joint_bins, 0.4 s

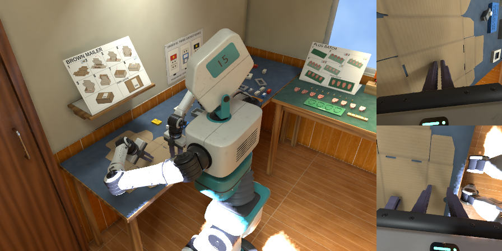R joints 101 17 -116 114 -92 66 7, 362 -46 44, 5 -1 -100, -100 4 -5, 42. L joints 66 31 -82 81 -80 57 -144, 503 16 21, -2 -61 -80, -4 -79 61, 9. Torso joints 335. Base. Camera -482 881 1167, 51 -63 -58, -79 -61 -4

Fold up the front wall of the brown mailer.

128 128 128 129 128 128 129 84 129 129 128 130 128 128 130 10 128 128 128 128
